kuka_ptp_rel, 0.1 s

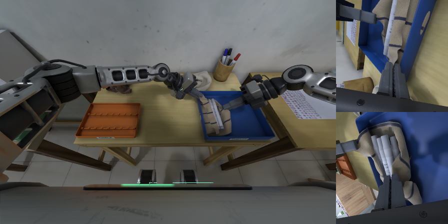R joints 60 76 -78 104 124 -60 11, 387 -246 65, 0 69 -72, 0 -72 -69, 2. L joints 73 15 -95 79 -67 31 -138, 456 -143 61, 0 -82 -57, 0 57 -82, 2. Torso joints 330. Base. Head 0 56. Camera 111 0 441, 56 0 -83, 0 -100 0

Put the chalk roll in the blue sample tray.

R: GRIP(3.1)
L: PTP_REL {A1 0.15, A2 -0.15, A3 -0.03, A4 -0.03, A5 -0.04, A6 -0.01, A7 0.22}
L: GRIP(4.5)
